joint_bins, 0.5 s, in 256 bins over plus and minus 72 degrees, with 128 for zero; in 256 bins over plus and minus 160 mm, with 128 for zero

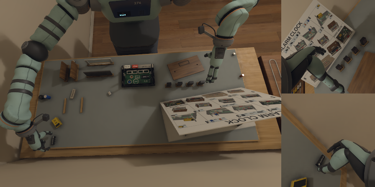R joints 79 60 -41 51 88 -72 27, 741 -417 48, 0 0 -100, 100 -3 0, 34, tips 13 7 105, 13 71 106, 5 37 63. L joints 81 113 -54 134 102 -67 67, 468 318 138, 0 0 -100, -100 9 0, 81, tips 13 22 97, 18 -100 98, 4 -101 99. Torso joints 124. Base. Camera 713 42 682, -27 -3 -96, 5 100 -5

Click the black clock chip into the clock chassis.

124 127 128 128 125 134 126 109 128 128 128 128 128 128 128 128 128 128 128 128 128 128 128 128 254 128 128 128 128 128 128 128 128 128 128 128 128 128
